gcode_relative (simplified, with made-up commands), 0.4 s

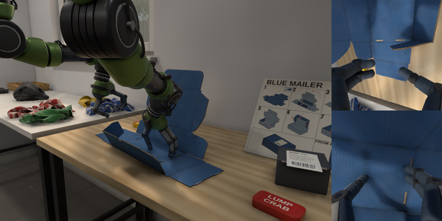R 452 -33 21, 24 -1 -97, 8 -100 3, 80, tips 0 -49 145, 12 47 147, -12 48 147. L 440 207 114, 37 -11 -92, -89 25 -39, 46, tips 0 32 129, 12 -30 131, -12 -31 130. Base. Camera -135 -561 330, 74 64 -21, 65 -76 1

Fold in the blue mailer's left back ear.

T1 G91 G1 X0.0 Y0.0 Z0.0 A0.0 B0.0 C0.0 S98.9
T1 M100 (middle) 0.0 -1.0 -0.6
T2 G91 G1 X8.9 Y16.8 Z-1.3 A-3.2 B0.9 C15.7 S46.3
